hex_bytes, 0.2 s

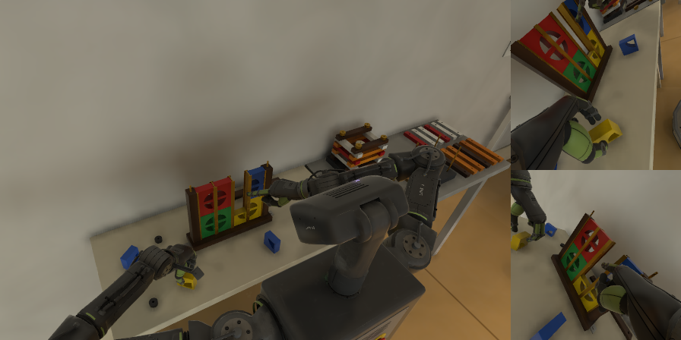R 97 816 751, -24 96 12, -87 -27 42, 0, tips 28 83 87, 26 134 107, 5 34 99, -10 37 58, -21 38 54. L -162 914 566, 0 100 -1, -27 -1 -96, 37, tips 15 -21 124, 24 -73 125, 7 -73 126, -10 -40 66, -21 -39 60. Base. Camera 1736, 3 66 75, 100 -5 0

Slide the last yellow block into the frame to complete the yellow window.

800800800800800800FFF8008008008008008008007D77B180080080080080080080480186B8008008009CF800800800800800800800800800800800800800800800800800800
